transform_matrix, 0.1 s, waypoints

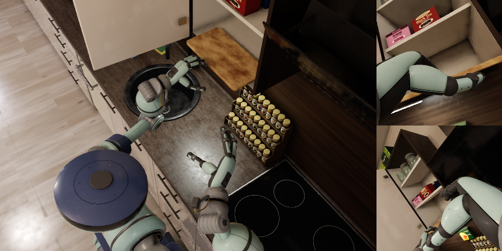R 305 -130 792, 11 99 -6, 91 -8 41, 96, tips 15 -12 123, 21 106 124, 4 106 125, -13 107 122. L 542 241 632, 86 -12 -49, -50 -12 -86, 50, tips 88 -19 100, 21 -83 126, 4 -83 126, -13 -83 122. Camera -54 -583 1639, 33 51 -80, 83 -55 -1
right matrix: -0.398 0.910 0.114 0.305 0.101 -0.080 0.992 -0.130 0.912 0.406 -0.060 0.792; gripper: 0.096; thumb: 0.015 -0.012 0.123; index: 0.021 0.106 0.124; middle: 0.004 0.106 0.125; ring: -0.013 0.107 0.122
left matrix: -0.043 -0.505 0.862 0.542 -0.986 -0.118 -0.118 0.241 0.161 -0.855 -0.493 0.632; gripper: 0.050; thumb: 0.088 -0.019 0.100; index: 0.021 -0.083 0.126; middle: 0.004 -0.083 0.126; ring: -0.013 -0.083 0.122

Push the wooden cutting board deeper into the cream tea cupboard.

right matrix: -0.399 0.910 0.114 0.304 0.101 -0.080 0.992 -0.130 0.912 0.407 -0.060 0.792
left matrix: -0.017 -0.573 0.819 0.542 -0.986 -0.124 -0.108 0.241 0.164 -0.810 -0.563 0.628; gripper: 0.048; thumb: 0.093 -0.021 0.095; middle: 0.004 -0.083 0.125
